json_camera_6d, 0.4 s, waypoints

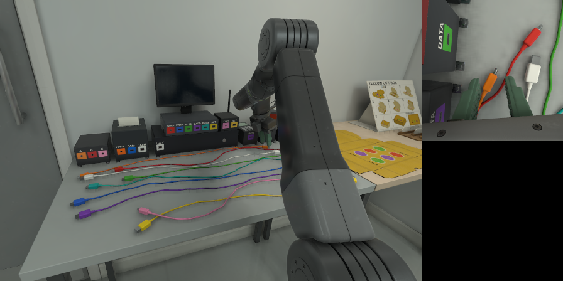R 240 5 941, 26 81 53, 51 35 -79, 31. Base. Camera 1195, 3 -92 -39
{"arm": {"position": [0.240, 0.005, 0.941], "rotation": [0.823, -0.472, 0.317, 0.505, 0.352, -0.788], "gripper": 0.031}, "base": [0.000, 0.000, 0.000]}

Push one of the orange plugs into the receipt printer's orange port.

{"arm": {"position": [0.231, -0.013, 0.930], "rotation": [0.823, -0.473, 0.316, 0.505, 0.353, -0.788], "gripper": 0.031}, "base": [0.000, 0.000, 0.000]}
